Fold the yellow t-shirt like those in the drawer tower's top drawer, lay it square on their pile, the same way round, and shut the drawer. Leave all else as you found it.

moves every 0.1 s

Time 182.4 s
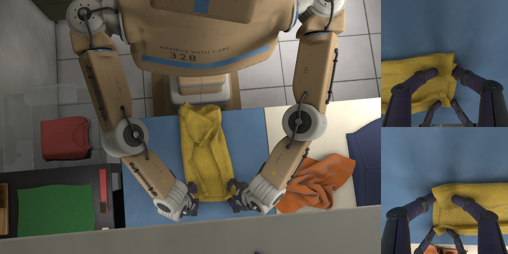C583 R502780226529596503492500600022t500479645i500518644e457688271 L532780228471596498508500400017t500519644i500484643e569689280

R499500504t500513496i500483495 L500500505t500487496i500518493
R499500505t500515494i500480492 L500499505t500490497i500512496
R499500505t500512496i500483494 L500499505i500511497
R500499504t500509497i500487495 L500500505t500491497i500512496
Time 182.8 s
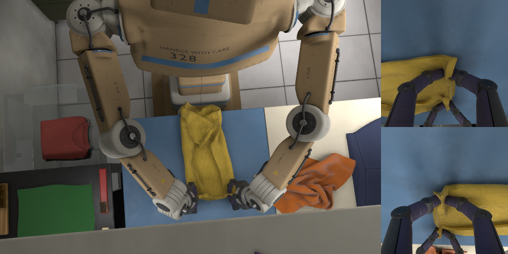C583 R502781227529596502492500600002t500488642i500507641e455688271 L532781229471596498508500400001t500511643i500494641e571689280

R500500505 L499501505t500489497i500513495
R500501505t500511497i500487495 L499501506t500488496i500513494
R499501505t500511496 L500501507i500514494
R499501506i500486494 L501502507t500488495i500515493
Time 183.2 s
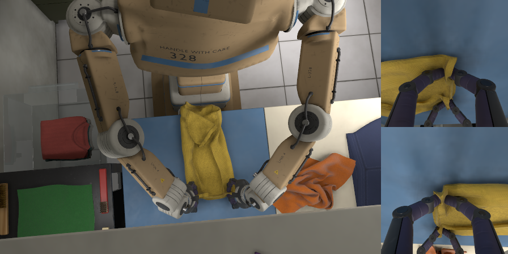C583 R502781227530596502492501600001t500489643i500506642e455687271 L532780230471596497508500400000t500511644i500494642e572688280

R499502506t500512495i500485493 L500502506
Lt500487495
hold
hold
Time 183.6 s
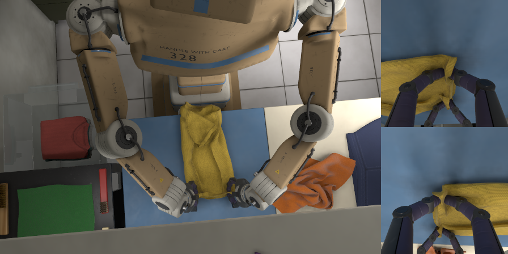C583 R502781228530596502492501600001t500488644i500506642e454687270 L532780230471596497508499400000t500511644i500494642e573688280

R499495507t500513495 L500495507i500516492
R498487510 L500487511t500487494
R498478512i500484493 L499478513i500517492
R497473515t500508497i500490497 L498473516
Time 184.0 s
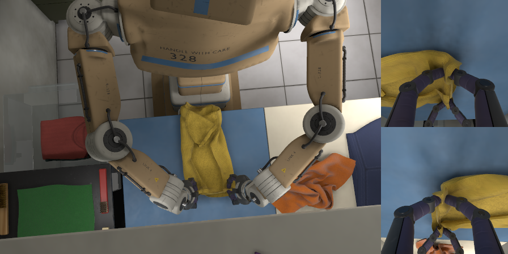C583 R502774231529596502492501600001t500489644i500506643e449682269 L532774234471596497509500400000t500511644i500494643e578684279

R496471518499500500500t500506498i500492498 L498471519499499500500
R496472520498500500500t500506498i500494498 L498473521497498500500t500486494
R496475521497501500500t500508497i500491496 L497475522496499500500
R496476522496501500500t500510496i500488495 L497476523497499500500
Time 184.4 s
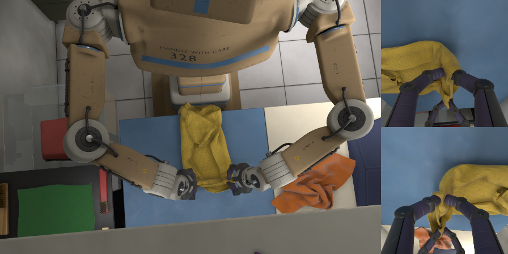C583 R500763239529596497493505600001t500489645i500506644e438673268 L530763242471595491511494401000t500510645i500494643e590676280

R495476524496501500500t500512495i500486493 L496475523497499500500i500518491
R496476525496501500500t500510496i500488495 L496477524496499499500t500486493
R496478525496501499500t500512495i500486493 L496478525496499499500
R496479525496501499500t500514494i500483492 L496478525495499500500
